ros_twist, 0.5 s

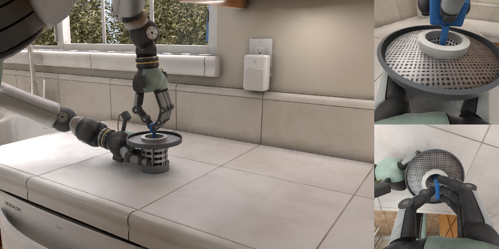R 579 26 131, 4 -8 -100, 41 -91 9, 4, tips 0 -10 143, 23 10 145, 0 12 146, -23 11 145. L 583 28 33, 27 -94 -21, -96 -28 0, 65, tips 0 47 145, 23 -35 147, 0 -36 146, -23 -40 146. Base. Camera -108 -718 357, 72 65 -22, 67 -74 0

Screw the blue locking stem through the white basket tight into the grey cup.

right_twist: {linear: {x: 0.005, y: -0.004, z: -0.001}, angular: {x: 0.06, y: -0.01, z: -2.01}}
right_gripper: {position: 0.000}
right_thumb: {thumb_x: 0.000, thumb_y: 0.000, thumb_z: 0.000}
right_index: {index_x: 0.000, index_y: 0.000, index_z: 0.000}
right_middle: {middle_x: 0.000, middle_y: 0.000, middle_z: 0.000}
right_ring: {ring_x: 0.000, ring_y: 0.000, ring_z: 0.000}
left_twist: {linear: {x: 0.000, y: 0.000, z: 0.000}, angular: {x: 0.00, y: 0.00, z: 0.00}}
left_gripper: {position: 0.051}
left_thumb: {thumb_x: 0.000, thumb_y: 0.000, thumb_z: 0.000}
left_index: {index_x: 0.000, index_y: 0.000, index_z: 0.000}
left_middle: {middle_x: 0.000, middle_y: 0.000, middle_z: 0.000}
left_ring: {ring_x: 0.000, ring_y: 0.000, ring_z: 0.000}
cmd_vel: {linear: {x: 0.000, y: 0.000}, angular: {z: 0.000}}
